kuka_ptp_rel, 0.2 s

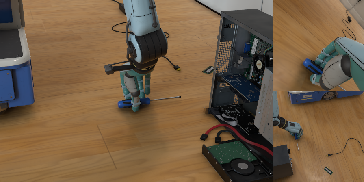R joints -65 102 10 54 60 44 -171, 371 548 19, -1 12 -99, -100 2 2, 21, tips 18 36 148, 25 74 149, 5 75 149, -15 73 144, -32 73 130. Camera 1283 237 573, -83 29 -47, 32 95 3

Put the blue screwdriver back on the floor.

GRIP(20.6)
